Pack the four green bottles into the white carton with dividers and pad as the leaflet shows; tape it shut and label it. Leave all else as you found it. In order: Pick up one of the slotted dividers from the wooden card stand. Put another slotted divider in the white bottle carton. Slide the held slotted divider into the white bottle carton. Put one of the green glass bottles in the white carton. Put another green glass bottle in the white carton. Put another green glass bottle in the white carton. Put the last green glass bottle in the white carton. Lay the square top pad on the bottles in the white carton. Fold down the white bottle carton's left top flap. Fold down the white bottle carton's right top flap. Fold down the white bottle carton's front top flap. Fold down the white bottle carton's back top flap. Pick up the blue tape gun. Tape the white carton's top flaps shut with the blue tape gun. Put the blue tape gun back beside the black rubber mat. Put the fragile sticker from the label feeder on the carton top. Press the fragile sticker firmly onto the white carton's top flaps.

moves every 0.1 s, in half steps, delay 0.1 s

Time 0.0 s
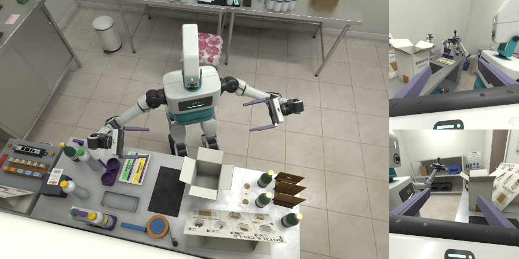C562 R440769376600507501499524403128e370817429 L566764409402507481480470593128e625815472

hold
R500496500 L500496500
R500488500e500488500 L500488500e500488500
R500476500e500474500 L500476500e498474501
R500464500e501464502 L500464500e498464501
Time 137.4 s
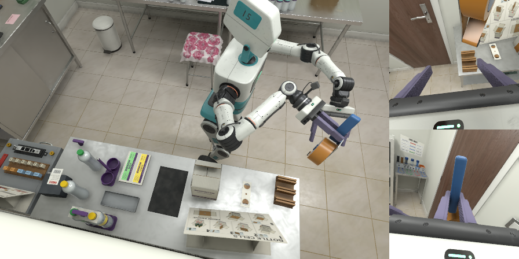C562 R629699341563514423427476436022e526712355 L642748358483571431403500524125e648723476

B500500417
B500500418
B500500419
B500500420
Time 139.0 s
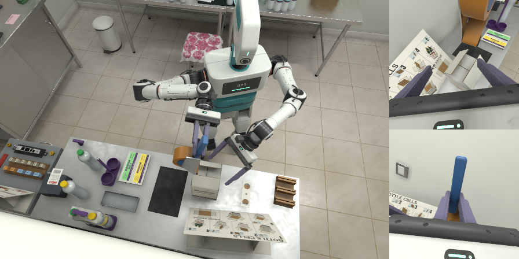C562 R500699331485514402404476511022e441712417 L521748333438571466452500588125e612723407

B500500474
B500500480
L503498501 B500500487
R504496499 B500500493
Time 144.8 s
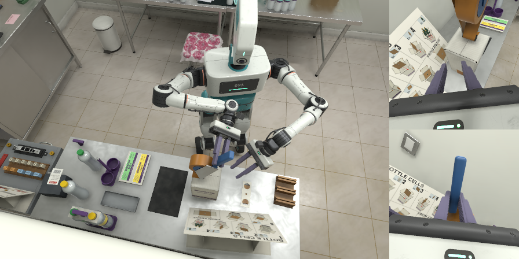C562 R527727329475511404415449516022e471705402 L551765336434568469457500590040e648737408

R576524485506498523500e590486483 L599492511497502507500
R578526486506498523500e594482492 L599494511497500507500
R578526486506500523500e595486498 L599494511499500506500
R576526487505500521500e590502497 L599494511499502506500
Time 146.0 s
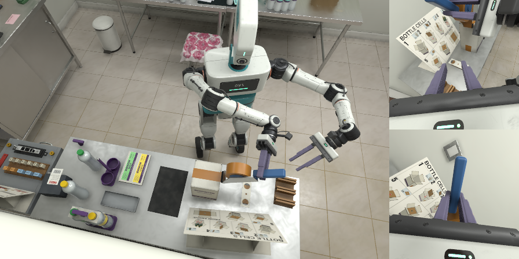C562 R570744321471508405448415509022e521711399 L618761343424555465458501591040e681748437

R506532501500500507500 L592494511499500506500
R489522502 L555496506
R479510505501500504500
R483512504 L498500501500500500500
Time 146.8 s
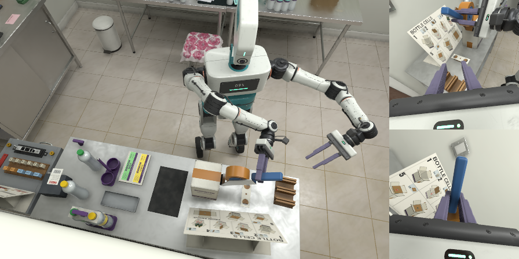C562 R569755322472507404449415509022e522716397 L631760345423553464458500591040e682748440

R486522500501502502500 L497498499
R473496503498502489500
R460470505497502478500
R460458505496502476500
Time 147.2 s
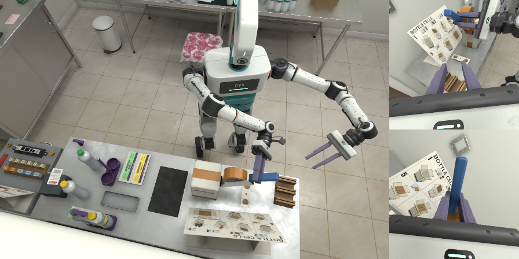C562 R565755322472509404438422510022e517715396 L631760344423553465458500591040e682748440

R472460505495502479500
R503464501498502489500
R529464497
R534446496498500504500
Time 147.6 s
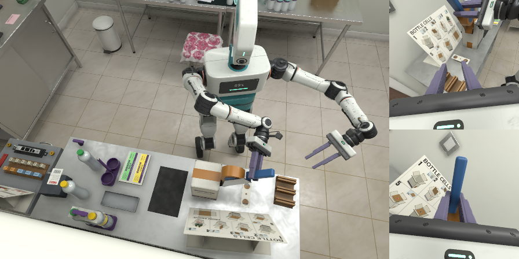C562 R564747322472511405430429512022e514712396 L631760344423553465458500591040e682748440

R522426497
R513412498
R512414499
R507446500
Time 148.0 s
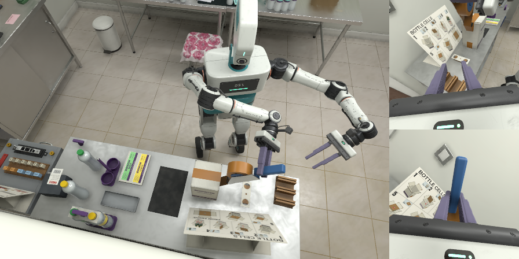C562 R568730322472510404431429513022e515705400 L631760344423553465458500591040e682748440

hold
hold
hold
R500452500
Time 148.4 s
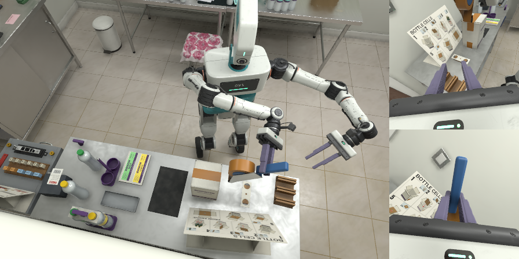C562 R569728321473510404431429513022e515705401 L631760344423553465458500591040e682748440

R500414500
R499436503
R499480503
hold
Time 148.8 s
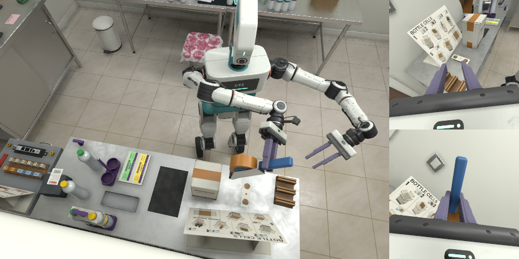C562 R569716322473510404431429512022e514700403 L631760345423553464458500591040e682748440

hold
hold
B500500496
R500498500 B500500489
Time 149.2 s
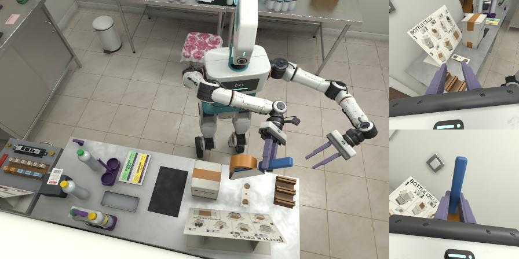C562 R568716322472510404431429513022e514700404 L630760344423553465459500591040e682748439

B500500482
B500500475
R498498501 L498500501 B500500467
L497500499 B500500460
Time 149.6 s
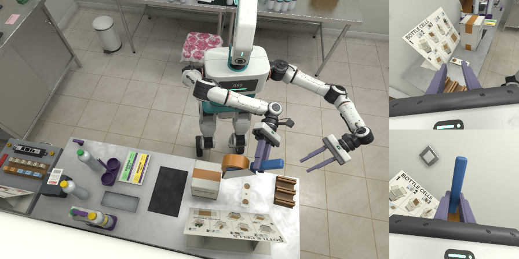C562 R556716321465510407432429518022e508700407 L620760339420553471466500594040e678748429

R497498499 B500500454
B500500448
R498498501 B500500442
B500500437
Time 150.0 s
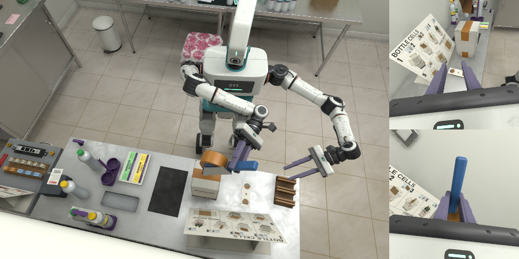C562 R529716322451510414436429529022e496700415 L595760330417553484481500598040e668748410

L498498501 B500500433
B500500429
R499498503 L498500501 B500500425
B500500423
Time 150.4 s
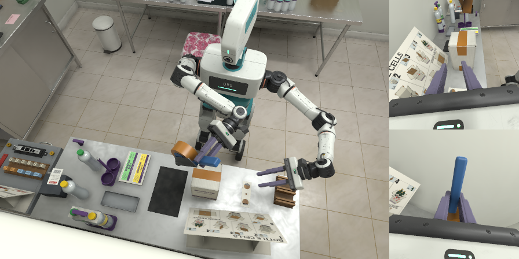C562 R495716331433510427444429542022e483700429 L560760324415553503503500600040e649748386

B500500421
B500500420
B500500419
B500500419
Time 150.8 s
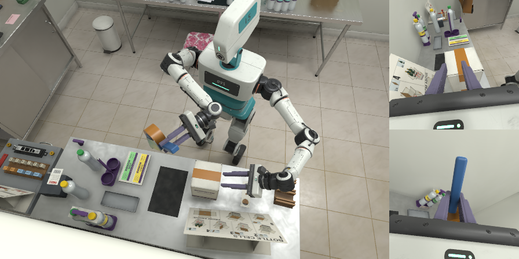C562 R459716351417510445456429555022e471700448 L521760327419553524528500596040e622748365

B500500420
B500500422
B500500424
B500500427
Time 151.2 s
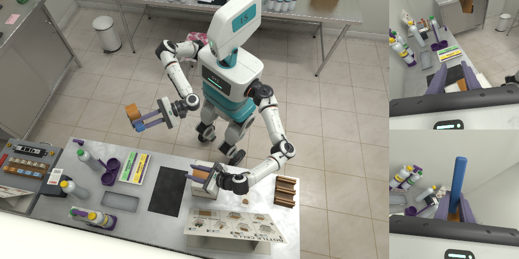C562 R429716378406510467471429564022e465700469 L484760340427553543551500586040e591748352

B500500431
B500500435
B500500439
L502498499 B500500445
